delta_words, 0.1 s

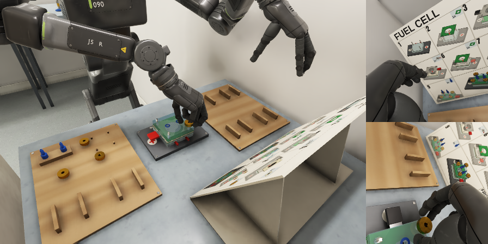R 27 385 469, 0 100 0, 99 0 -15, 28, tips 16 26 124, 24 68 126, 7 69 125, -10 41 62, -22 39 56. L 241 211 490, -1 100 0, -80 0 59, 96, tips 15 12 123, 21 -106 124, 4 -106 125, -13 -107 122, -28 -105 102. Base. Camera 446, 2 64 77, 100 -3 0

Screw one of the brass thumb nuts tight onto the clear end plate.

R right 1 up 1 near 2 ccw 17 open 1t500500500i499500499m500500500r500500501l500500502 L right 0t500500500i500500500m500500500r500501500l500500500 B500500500
